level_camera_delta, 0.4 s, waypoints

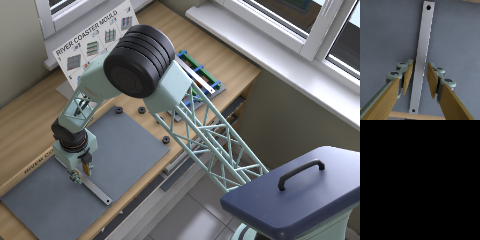R -231 1436 701, 0 100 0, 65 0 76, 34. Camera 2289, 8 83 56, 100 -9 0

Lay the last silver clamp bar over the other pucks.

R500519500500500500500
